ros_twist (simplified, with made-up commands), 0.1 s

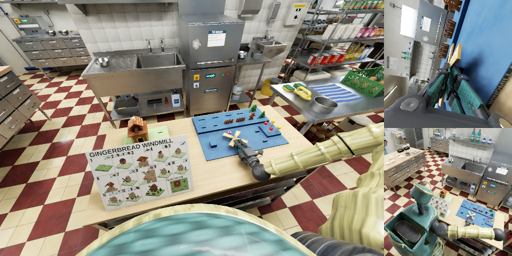R 632 -374 886, 98 11 -15, -15 -1 -99, 4. Base. Head -8 45. Camera 131 -12 1565, 70 -10 -71, -14 -99 0

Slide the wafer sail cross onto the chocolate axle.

twist: {linear: {x: -0.002, y: -0.002, z: 0.063}, angular: {x: 0.02, y: -0.39, z: 0.00}}
gripper: {position: 0.000}
cmd_vel: {linear: {x: 0.000, y: 0.000}, angular: {z: 0.00}}
head: {pan: 0.00, tilt: 0.00}
